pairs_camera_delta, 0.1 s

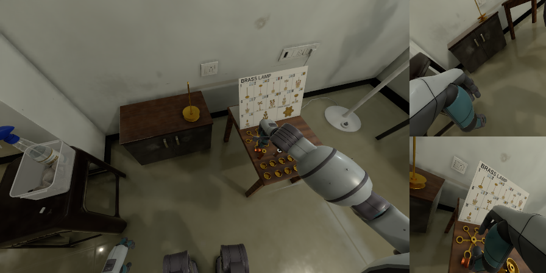R 285 7 801, 0 47 88, 16 -87 46, 20, tips 24 29 134, 26 83 135, 8 54 93. L -339 538 699, 0 54 84, 12 84 -53, 45, tips 21 -25 153, 30 -91 154, 6 -91 154. Base. Head -7 58. Camera 1214, 0 -53 -85

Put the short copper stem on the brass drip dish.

R: position x=-1 y=+5 z=+0 rotation rx=+0.0 ry=+4.2 rz=-2.6 grip=-7 thumb thumb_x=+0 thumb_y=+6 thumb_z=+0 index index_x=+1 index_y=-4 index_z=+0 middle middle_x=+0 middle_y=+0 middle_z=+0 | L: position x=+0 y=+0 z=+0 grip=+1 thumb thumb_x=+0 thumb_y=+0 thumb_z=+0 | base forward=+0 left=+0 turn_left=+0.0 | head pan=+0.2 tilt=+0.0
